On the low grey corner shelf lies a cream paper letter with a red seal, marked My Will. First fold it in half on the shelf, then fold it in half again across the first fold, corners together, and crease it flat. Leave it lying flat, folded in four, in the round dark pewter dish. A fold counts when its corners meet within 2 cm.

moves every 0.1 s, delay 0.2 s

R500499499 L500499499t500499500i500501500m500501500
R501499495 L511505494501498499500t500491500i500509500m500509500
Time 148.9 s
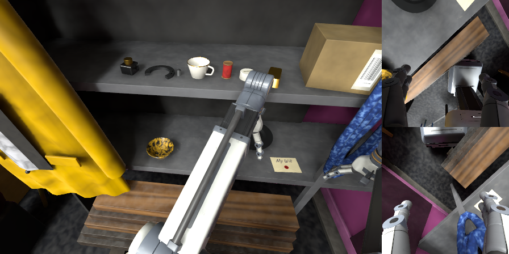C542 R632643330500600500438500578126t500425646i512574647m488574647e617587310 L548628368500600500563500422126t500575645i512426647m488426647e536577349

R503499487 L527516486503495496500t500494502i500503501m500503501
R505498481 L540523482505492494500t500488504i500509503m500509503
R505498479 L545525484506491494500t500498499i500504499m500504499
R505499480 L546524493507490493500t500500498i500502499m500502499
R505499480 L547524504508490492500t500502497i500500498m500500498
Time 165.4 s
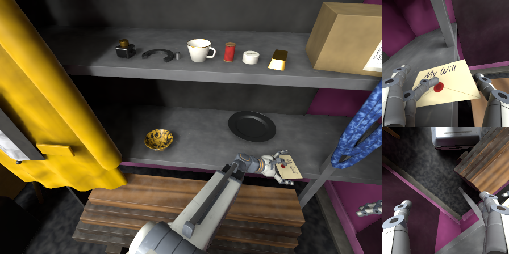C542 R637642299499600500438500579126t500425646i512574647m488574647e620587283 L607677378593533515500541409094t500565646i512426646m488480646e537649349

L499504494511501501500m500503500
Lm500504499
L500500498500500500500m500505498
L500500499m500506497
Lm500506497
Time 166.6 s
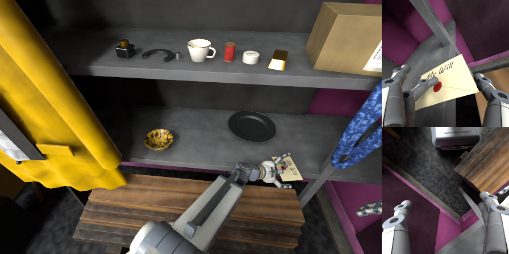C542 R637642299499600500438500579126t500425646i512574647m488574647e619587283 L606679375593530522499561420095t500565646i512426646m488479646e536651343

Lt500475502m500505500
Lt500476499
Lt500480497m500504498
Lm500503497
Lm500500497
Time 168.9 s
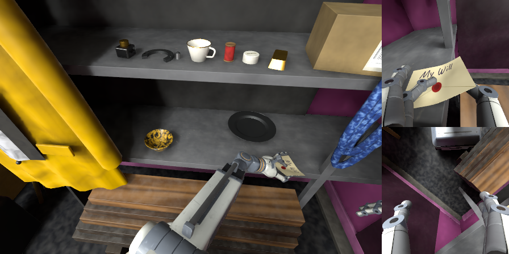C542 R637642299499600500438500579126t500425646i512574647m488574647e619587283 L607676376593537509502518402055t500523646i512426646m488476645e537646351

L501497509479500499500m500506502
L502497508482500500500m500501502
L501498505m500493503
L500499502496500500500m500487502
Lm500489500
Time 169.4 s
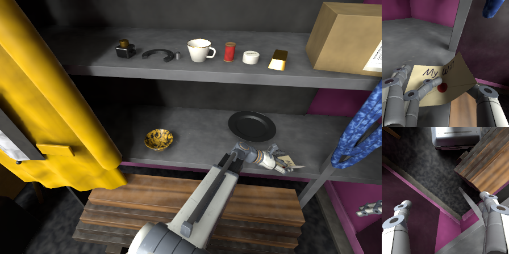C542 R637642299499600500438500579126t500425646i512574647m488574647e620587283 L607675380593537496502484401049t500523646i512426646m488487646e538645362

L500500500m500492499
Lm500492498
Lt500498500m500490499
Lt500484497m500490501
Lt500479492m500492503
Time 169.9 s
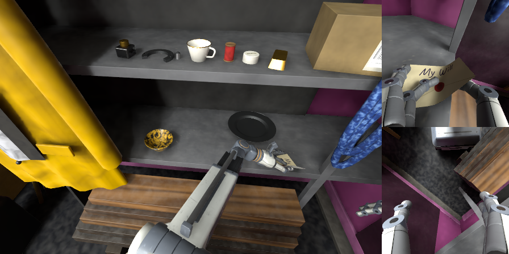C542 R637642299499600500438500579126t500425646i512574647m488574647e619587283 L607674380593537495502481402053t500523646i512426646m488480645e538645363

Lt500479491m500499503
Lt500481491m500505502
Lt500486493m500507502
Lm500507502
Lt500496498m500505501
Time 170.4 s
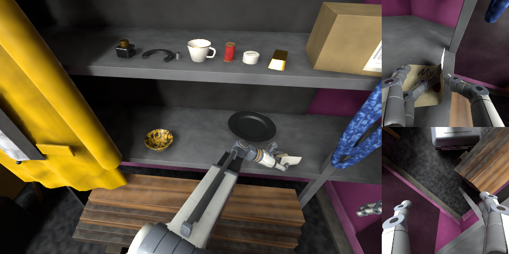C542 R637642299499600500438500579126t500425646i512574647m488574647e620587283 L607674381593537495502481402029t500498637i512426646m488478646e538645363

Lm500501500
Lm500496499
Lm500493498
Lm500493498
Lm500492498
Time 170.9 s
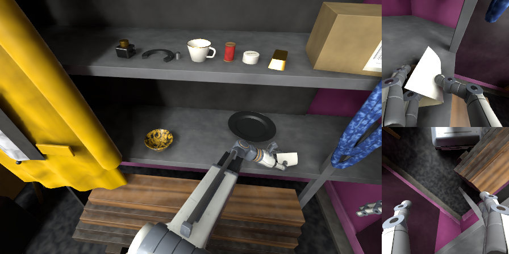C542 R637642299499600500438500579126t500425646i512574647m488574647e619587283 L607674381593537495502481402018t500490633i512426646m488484647e538645363

Lt500499497m500490500
Lm500489503
Lm500496503
Lm500502502
Lt500501502m500507502
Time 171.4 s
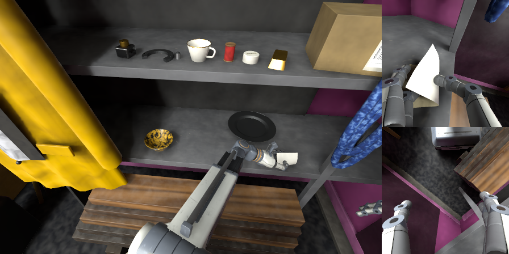C542 R637642299499600500438500579126t500425646i512574647m488574647e619587283 L607674380593537495502481402020t500488630i512426646m488477644e538645363

Lt500501503m500507502
Lm500507501
Lm500503501
Lm500498500
Lt500509505m500493500
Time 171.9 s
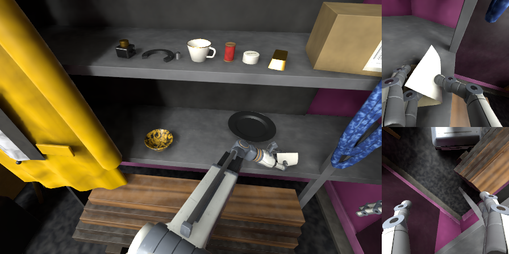C542 R637642299499600500438500579126t500425646i512574647m488574647e619587283 L607674381593537495502481402018t500489632i512426646m488483647e538645363

Lt500511503m500492499
Lt500512504m500492498
Lt500525512m500491499
Lt500525511m500490501
Lt500521506m500490503
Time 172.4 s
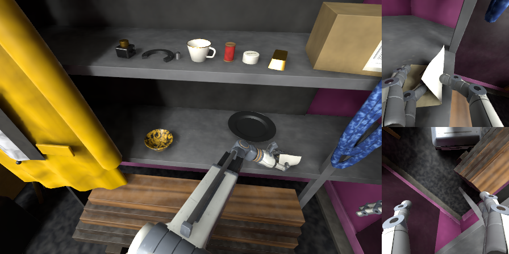C542 R637642299499600500438500579126t500425646i512574647m488574647e619587283 L607674380593537495502481402029t500499637i512426646m488480645e538645363

Lt500522503m500496503
Lt500522502m500501503
Lt500522500m500505502
Lt500523498m500506502
Lt500521497
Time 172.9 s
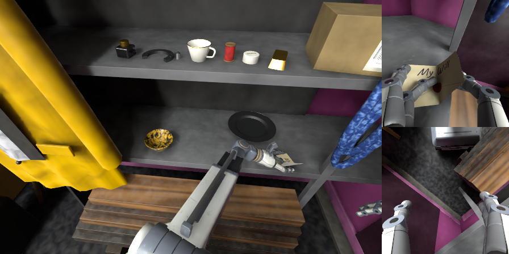C542 R637642299499600500438500579126t500425646i512574647m488574647e620587283 L607674381593537495502481402067t500536649i512426646m488477646e538645363

Lt500516498
Lt500511498m500498499
L500500498501500500500t500507499m500494498
L501499498505497500500m500493498
L501497497510493500500m500493498
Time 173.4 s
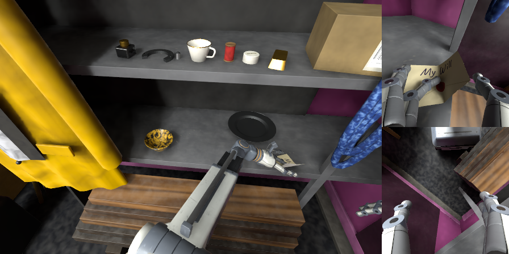C542 R637642299499600500438500579126t500425646i512574647m488574647e619587283 L607674381593537495502481402093t500564646i512426646m488483648e538645363

L502495496513490501500m500491499
L502494496514489502500t500499500m500498501
L502495497514489503500m500502502
L501495498514489503500t500499500m500505501
L499497505514493503500t500499500
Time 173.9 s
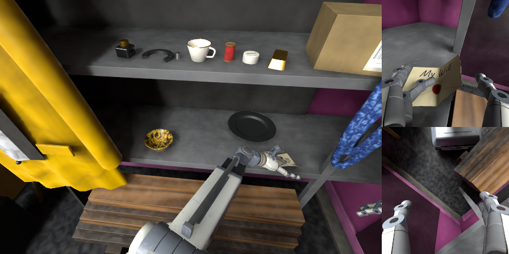C542 R637642299499600500438500579126t500425646i512574647m488574647e619587283 L608673380592537512514497401101t500568646i512426646m488474645e538644353

L497499512513497503500m500502500
L496502515509499502500
L496504512
L497506507498500499500
L498508504492500498500
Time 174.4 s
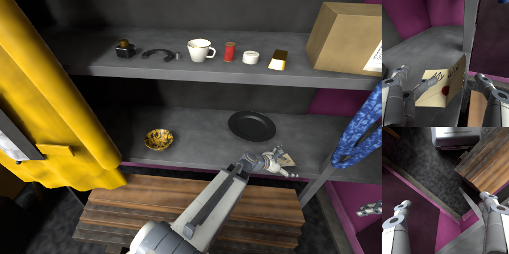C542 R637642299499600500438500579126t500425646i512574647m488574647e619587283 L607673384588537529524519405097t500566646i512426646m488478646e539643347

L499505502487500497500
L499500501485500496500
L499498501489500497500m500501501
Lm500502501
L500500499m500503501
